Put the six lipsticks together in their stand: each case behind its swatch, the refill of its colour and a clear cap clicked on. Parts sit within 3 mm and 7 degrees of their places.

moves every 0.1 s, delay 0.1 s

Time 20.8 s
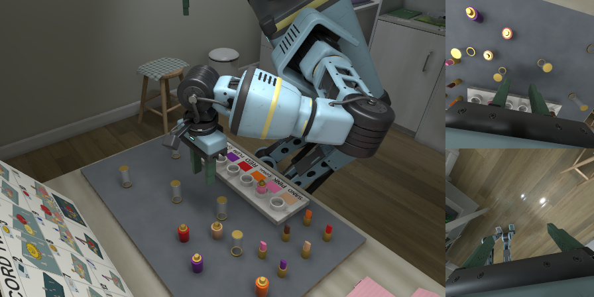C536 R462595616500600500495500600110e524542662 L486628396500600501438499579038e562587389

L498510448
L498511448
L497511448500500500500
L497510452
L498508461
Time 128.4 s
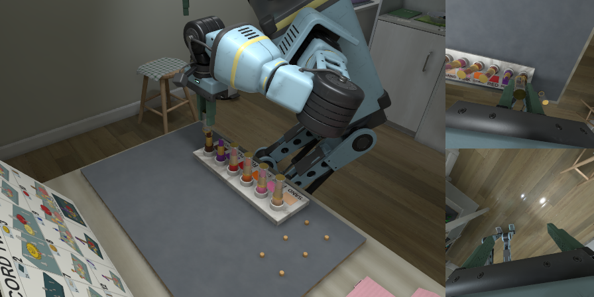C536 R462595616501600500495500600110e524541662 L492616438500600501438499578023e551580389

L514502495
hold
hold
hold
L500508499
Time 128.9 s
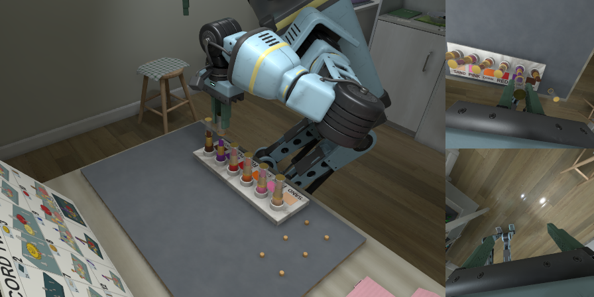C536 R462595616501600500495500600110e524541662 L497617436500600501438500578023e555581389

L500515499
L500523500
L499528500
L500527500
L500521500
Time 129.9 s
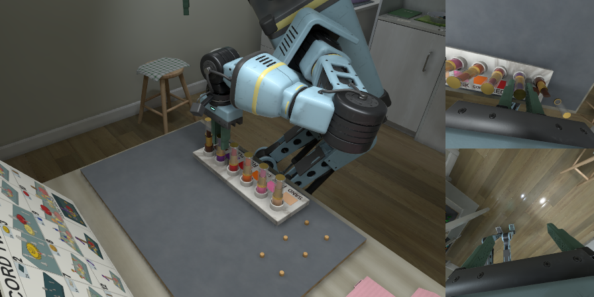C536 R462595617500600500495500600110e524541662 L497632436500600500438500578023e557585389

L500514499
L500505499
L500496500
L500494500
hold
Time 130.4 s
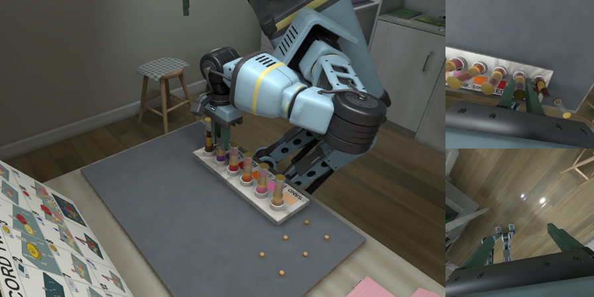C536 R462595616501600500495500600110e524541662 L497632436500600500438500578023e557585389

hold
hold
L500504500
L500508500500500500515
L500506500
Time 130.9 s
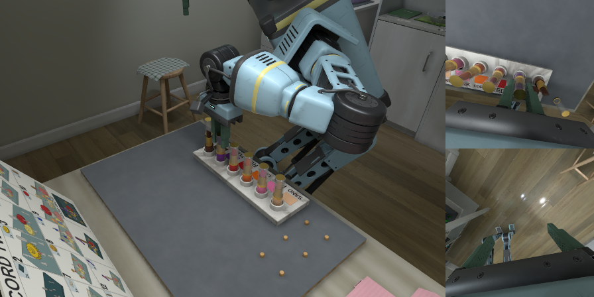C536 R462595616500600500495500600110e524541662 L497631436500600500438500578023e557585389

hold
hold
L500498500
L500488500
L500476500
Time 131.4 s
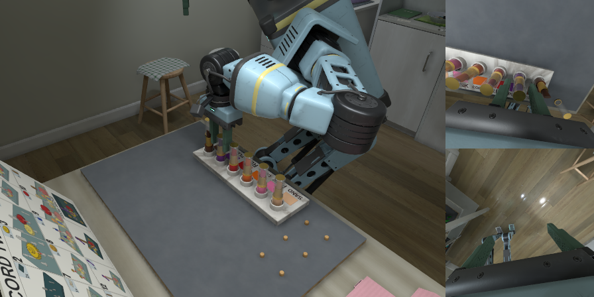C536 R462595616500600500495500600110e524541662 L497632436500600500438500578038e557585389

L500464502
L499459507
L495467520e476484502
L492482534
L490500541
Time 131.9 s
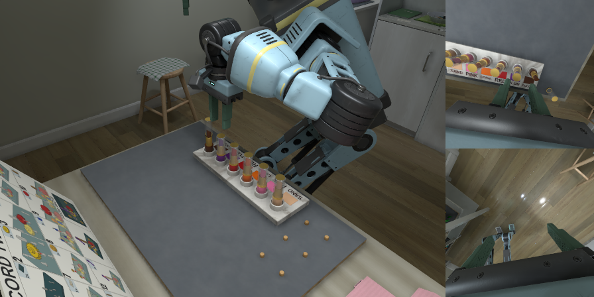C536 R462595616500600500495500600110e524541662 L496616439500600500438500578038e552580389

L489513542
L490523541
L490526540e460494514
L490528539500500501500
L490527537
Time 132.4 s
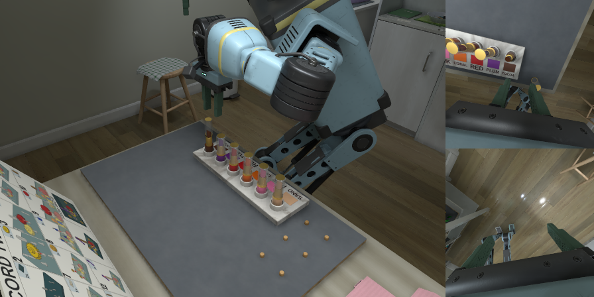C536 R462595616500600500495500600110e524541662 L491623461501600500438500578038e531572396

L492522531
L494516524
L497509513
L499503504
hold
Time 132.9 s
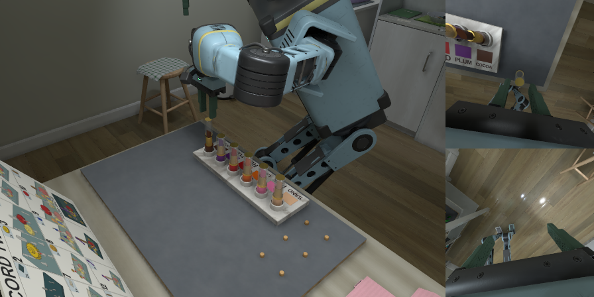C536 R462595616501600500495500600110e524541662 L488633476500600500438500578038e515570404

hold
L500513500
L501525499e497515499
L501526499
L500520499
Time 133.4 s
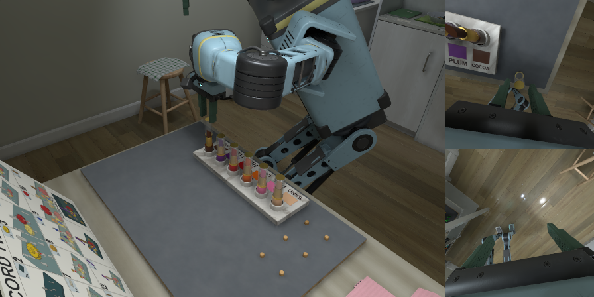C536 R462595616500600500495500600110e524541662 L488638476500600501438500579038e514573404

L500513500
L500507500
hold
hold
L500500500500500500462
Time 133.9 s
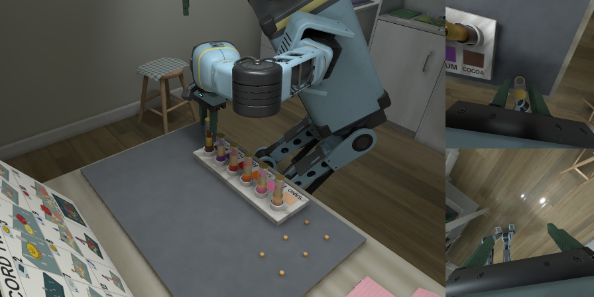C536 R462595616501600500495500600110e524541662 L488644476500600501438499578038e514576404

hold
hold
hold
hold
hold
L500487500
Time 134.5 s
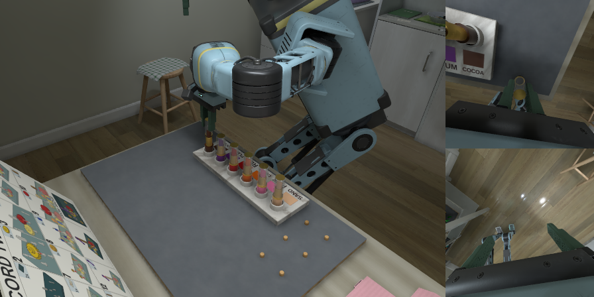C536 R462595616500600500495500600110e524541662 L488644476500600501438499578023e514576404

L500474498
L501464488
L502461477e527491486
L502463468e533498483
L502467463e536502482
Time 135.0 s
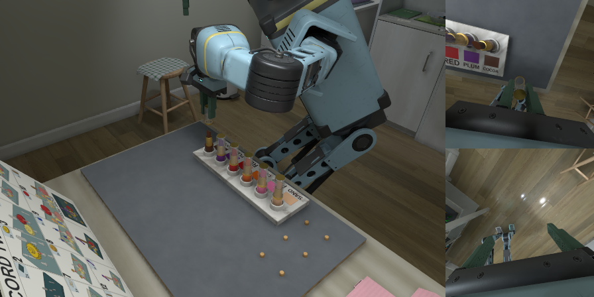C536 R462595616500600500495500600110e524541662 L488627467500600501438499578023e524571398

L502472459500500499500e537504484
L502477458e536508485
L502486462e528510490
L502495471
L501500484
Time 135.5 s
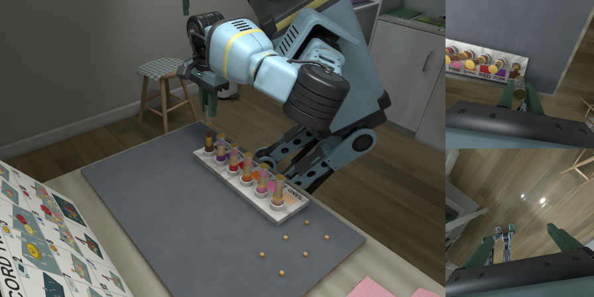C536 R462595616500600500495500600110e524541662 L489617449500600501438499578023e539574392

hold
hold
hold
L499506500
L498514500
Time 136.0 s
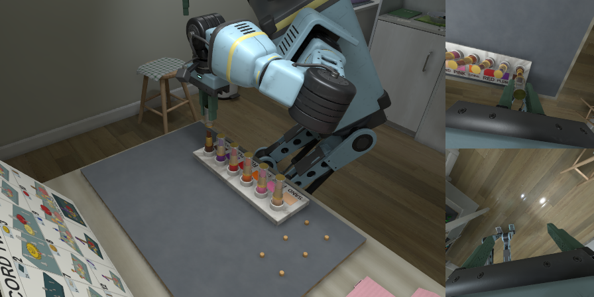C536 R462595616500600500495500600110e524541662 L489618446500600500438500578023e542576392

L499523500
L500528500
L500526500
L500521500
L500516500
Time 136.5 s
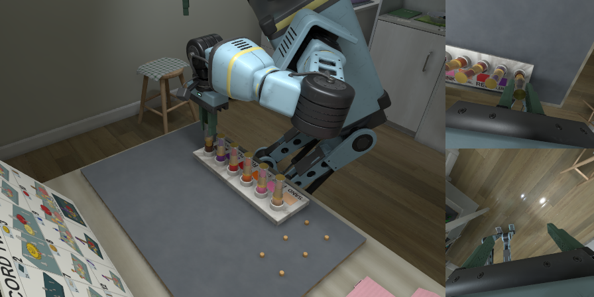C536 R462595616500600500495500600110e524541662 L489629446500600501438500578023e542578391

L500514500
L500512500
L500515499
L500515499
L500513499
L500504499
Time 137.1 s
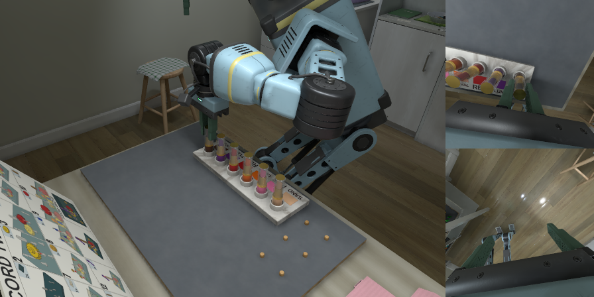C536 R462595617500600500495500600110e524541662 L489632446499600500438500579023e543579391

L500495500
L500493500
hold
hold
hold
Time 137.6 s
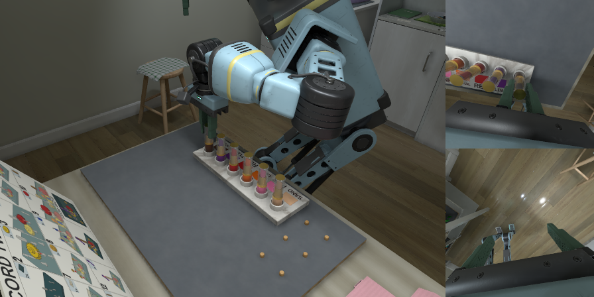C536 R462595616501600500495500600110e524541662 L489630446500600501438500578023e543578391

L500505500
L500509500500500500515
L500507500
hold
hold
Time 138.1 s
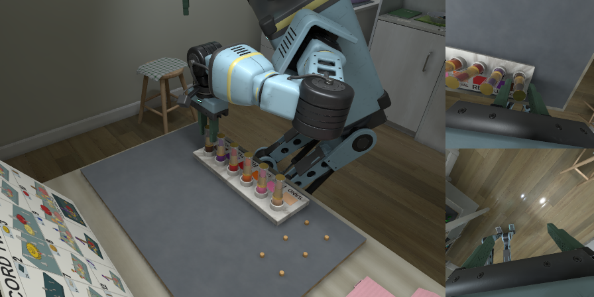C536 R462595616500600500495500600110e524541662 L489633446500600501438500578038e543579391

L500498500
L500490500
L500480500
L500470500e497497501
L500464500e497495501
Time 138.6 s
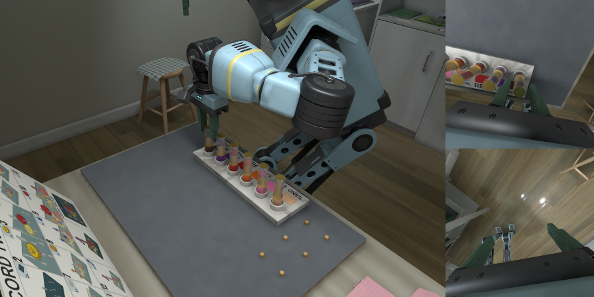C536 R462595616500600500495500600110e524541662 L488629446500600501438500578038e543578391

L501462500e497489502
L501462501e496486503
L500468501e496489502
L500477500
L500488500
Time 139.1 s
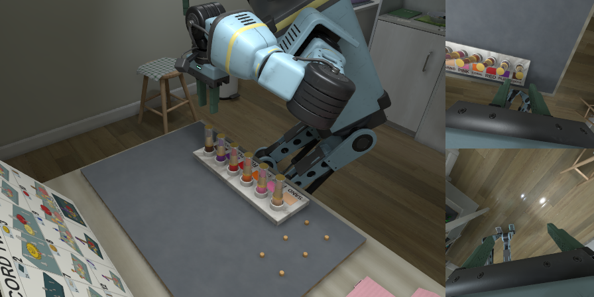C536 R462595616500600500495500600110e524541662 L489610446500600500438500578038e541573392

hold
hold
hold
hold
hold
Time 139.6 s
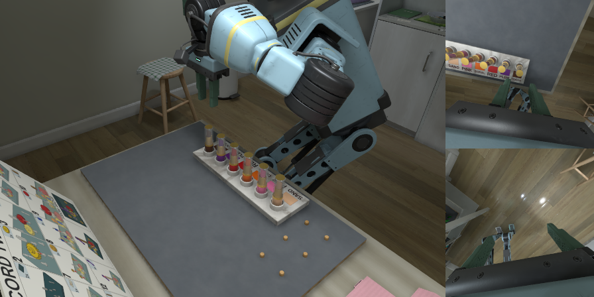C536 R462595616501600500495500600110e524541662 L489607446500600500438500578038e540572393

hold
hold
hold
hold
hold
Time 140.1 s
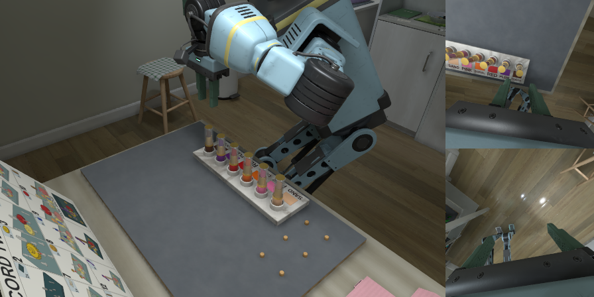C536 R462595616500600500495500600110e524541662 L489607446500600500438500578038e540572393

done
